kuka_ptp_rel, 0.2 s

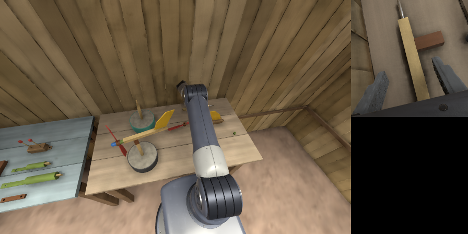R joints 5 85 33 -37 65 103, 700 -175 40, -1 -55 -83, -100 2 0, 66. Torso joints 550. Base. Head -12 52. Camera 16 138 809, 61 -13 -78, -20 -98 0

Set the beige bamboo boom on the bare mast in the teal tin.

PTP_REL {A1 0.02, A2 0.19, A3 -0.27, A4 -0.08, A5 0.04, A6 0.19}
